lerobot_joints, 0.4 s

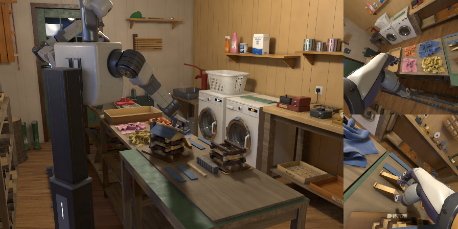R joints 48 4 -62 54 7 -72 79, 669 -68 110, -1 0 -100, 88 -47 0, 31, tips 15 24 124, 24 69 125, 7 70 125, -9 41 66, -21 39 60. L joints 107 76 -69 110 -94 93 -147, 481 381 611, 0 0 -100, -100 0 0, 96, tips 15 12 123, 21 -106 124, 4 -106 125, -13 -107 122, -28 -104 102. Torso joints 929. Base. Camera -917 -1132 685, 79 56 -23, 58 -82 0
{"right_j1.pos": 47.9, "right_j2.pos": 4.5, "right_j3.pos": -62.0, "right_j4.pos": 53.9, "right_j5.pos": 6.9, "right_j6.pos": -71.7, "right_j7.pos": 79.2, "right_grip.pos": 33, "right_thumb_x.pos": 15.3, "right_thumb_y.pos": 23.5, "right_thumb_z.pos": 124.2, "right_index_x.pos": 23.8, "right_index_y.pos": 69.3, "right_index_z.pos": 125.1, "right_middle_x.pos": 6.8, "right_middle_y.pos": 70.3, "right_middle_z.pos": 125.5, "right_ring_x.pos": -9.5, "right_ring_y.pos": 40.8, "right_ring_z.pos": 66.0, "right_little_x.pos": -20.9, "right_little_y.pos": 38.7, "right_little_z.pos": 59.6, "left_j1.pos": 106.9, "left_j2.pos": 76.3, "left_j3.pos": -68.6, "left_j4.pos": 110.0, "left_j5.pos": -93.8, "left_j6.pos": 93.3, "left_j7.pos": -147.2, "left_grip.pos": 100, "left_thumb_x.pos": 15.1, "left_thumb_y.pos": 12.0, "left_thumb_z.pos": 123.1, "left_index_x.pos": 21.1, "left_index_y.pos": -105.6, "left_index_z.pos": 124.2, "left_middle_x.pos": 4.0, "left_middle_y.pos": -106.2, "left_middle_z.pos": 125.3, "left_ring_x.pos": -12.6, "left_ring_y.pos": -106.9, "left_ring_z.pos": 121.5, "left_little_x.pos": -28.2, "left_little_y.pos": -104.4, "left_little_z.pos": 102.2, "t1.pos": 928.8, "forward.pos": 0.0, "left.pos": 0.0, "turn_left.pos": 0.0}

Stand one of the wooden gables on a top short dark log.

{"right_j1.pos": 47.3, "right_j2.pos": 3.7, "right_j3.pos": -62.2, "right_j4.pos": 51.3, "right_j5.pos": 6.0, "right_j6.pos": -69.2, "right_j7.pos": 79.9, "right_grip.pos": 33, "right_thumb_x.pos": 15.3, "right_thumb_y.pos": 23.6, "right_thumb_z.pos": 124.2, "right_index_x.pos": 23.8, "right_index_y.pos": 69.4, "right_index_z.pos": 125.0, "right_middle_x.pos": 6.8, "right_middle_y.pos": 70.2, "right_middle_z.pos": 125.4, "right_ring_x.pos": -9.5, "right_ring_y.pos": 40.8, "right_ring_z.pos": 66.1, "right_little_x.pos": -20.6, "right_little_y.pos": 38.8, "right_little_z.pos": 59.7, "left_j1.pos": 106.8, "left_j2.pos": 76.3, "left_j3.pos": -68.6, "left_j4.pos": 110.0, "left_j5.pos": -93.8, "left_j6.pos": 93.2, "left_j7.pos": -147.2, "left_grip.pos": 100, "left_thumb_x.pos": 15.0, "left_thumb_y.pos": 12.0, "left_thumb_z.pos": 123.1, "left_index_x.pos": 21.1, "left_index_y.pos": -105.6, "left_index_z.pos": 124.2, "left_middle_x.pos": 4.0, "left_middle_y.pos": -106.2, "left_middle_z.pos": 125.3, "left_ring_x.pos": -12.6, "left_ring_y.pos": -106.9, "left_ring_z.pos": 121.5, "left_little_x.pos": -28.2, "left_little_y.pos": -104.4, "left_little_z.pos": 102.2, "t1.pos": 928.7, "forward.pos": -0.1, "left.pos": -0.1, "turn_left.pos": 0.0}
